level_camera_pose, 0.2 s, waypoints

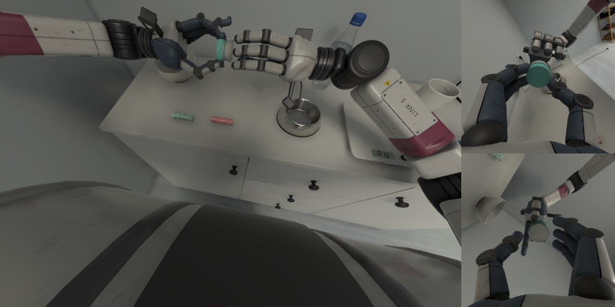R 27 202 343, -98 2 19, -15 -69 -71, 51, tips 0 -35 145, 23 32 147, 0 33 147, -23 33 146. L -27 204 367, 98 0 -20, -16 59 -79, 27, tips 0 22 144, 23 -21 146, 0 -22 146, -23 -78 145. Camera 405, 0 89 46, 100 0 0
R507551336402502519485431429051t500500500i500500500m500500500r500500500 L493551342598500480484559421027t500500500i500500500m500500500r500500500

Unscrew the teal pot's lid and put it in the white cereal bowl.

R503551336402502519485431430050 L493551342598500480484559421012t500465482i500532484m500530487r500499500
